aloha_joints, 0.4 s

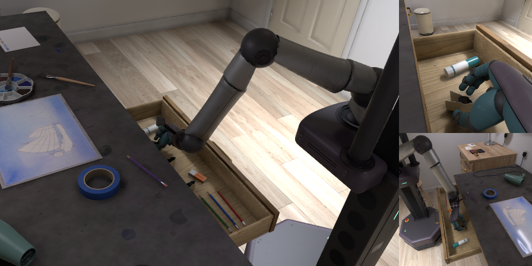R joints -61 74 -2 83 87 -47 15, 488 424 682, 45 37 -81, 74 -66 11, 33, tips 15 22 124, 24 71 125, 6 71 125, -10 41 63, -22 39 57. Torso joints 637. Camera -483 997 1628, 62 -48 -62, -54 -84 11
[-1.061, 1.284, -0.032, 1.440, 1.520, -0.823, 0.265, 0.35, 0.015, 0.022, 0.124, 0.024, 0.071, 0.125, 0.006, 0.071, 0.125, -0.010, 0.041, 0.063, -0.022, 0.039, 0.057, 0.637]

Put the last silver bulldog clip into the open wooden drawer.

[-1.048, 1.038, -0.013, 1.577, 1.602, -0.834, 0.117, 0.59, 0.015, 0.010, 0.124, 0.024, 0.084, 0.125, 0.006, 0.083, 0.125, -0.010, 0.041, 0.065, -0.022, 0.039, 0.060, 0.637]
